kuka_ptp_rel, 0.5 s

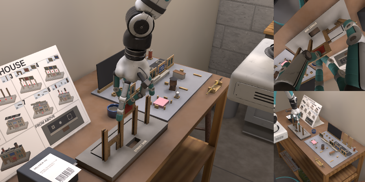R joints -34 25 123 -6 27 40, 442 248 180, 10 1 -100, 100 -1 10, 1, tips 0 -6 146, 89 -29 145, 6 8 147, -6 8 148, -89 -29 145. Torso joints 865. Base. Camera -16 952 690, 45 -74 -49, -84 -54 4

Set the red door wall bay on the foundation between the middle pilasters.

PTP_REL {A1 -0.13, A2 9.61, A3 -1.48, A4 -2.52, A5 -8.06, A6 2.85}
GRIP(0.0)
